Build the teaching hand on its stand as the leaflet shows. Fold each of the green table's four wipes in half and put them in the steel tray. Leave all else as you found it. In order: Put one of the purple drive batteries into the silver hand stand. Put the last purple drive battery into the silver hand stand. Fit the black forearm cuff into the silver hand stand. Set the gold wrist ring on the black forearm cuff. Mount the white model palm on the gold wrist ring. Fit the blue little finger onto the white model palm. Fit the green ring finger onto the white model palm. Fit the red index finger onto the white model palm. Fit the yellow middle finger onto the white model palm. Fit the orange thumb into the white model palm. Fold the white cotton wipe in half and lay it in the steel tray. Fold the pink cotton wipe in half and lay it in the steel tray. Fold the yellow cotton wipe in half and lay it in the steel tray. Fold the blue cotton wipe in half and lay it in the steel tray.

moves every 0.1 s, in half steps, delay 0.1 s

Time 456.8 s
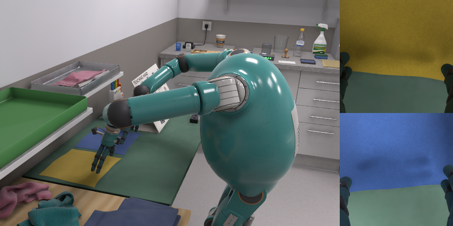C521 R454680648474596510529498596126t500425646i512574647m488574647e517600695 L434680583472596505527502596126t500575645i512426646m488426647e465598511

R494518498 L493516496
R494518498 L493516496
R497514498 L495514497
R498510499 L497512498
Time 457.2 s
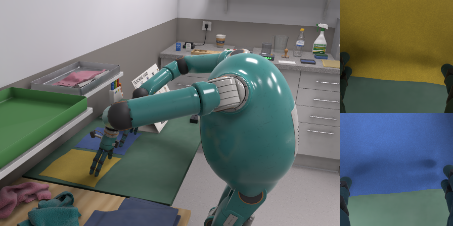C521 R453684647474596510528498596126t500425646i512574647m488574647e517602693 L432683583472596505527502596126t500575645i512426646m488426647e465600512

R497508501 L498508499
R498506499 L501506498
R500504500 L500506500
R500506500 L500506500
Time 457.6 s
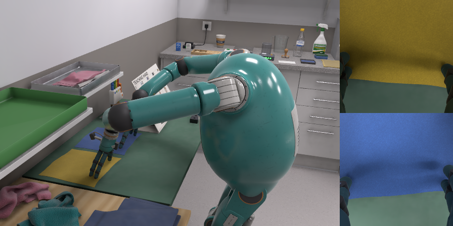C521 R453685647474596510529498596126t500425646i512574647m488574647e517603693 L432685582472596505527502596126t500575645i512426646m488426647e465601512

R500506500 L500506500
R501506498 L500506500
R500506500
R500506500501500498500
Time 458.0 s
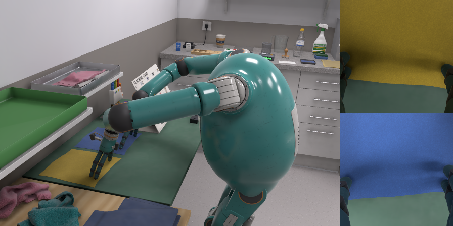C521 R453686647474596510529498596126t500425646i512574647m488574647e517604693 L432685583472596505527502596126t500575645i512426646m488425646e465601512

R500508500t500500499 L498506499
L501506498t500501500m500501501
R504506498 L504506498
R511504498 L509506497
R519504496 L519506493t500501500
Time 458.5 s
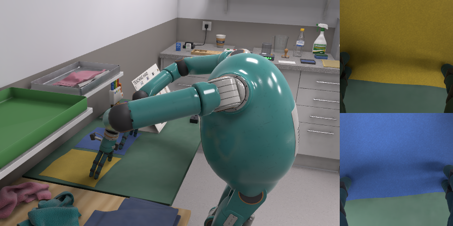C521 R453686647474596510529498596126t500425645i512574647m488575646e517604693 L432685582472596505527502596126t500575645i512426646m488426647e465601512

R526504493 L527506491
R533504490t500500501m500499501 L534504489
R538504489 L541504489m500502500
R541506489t500501501 L541506489
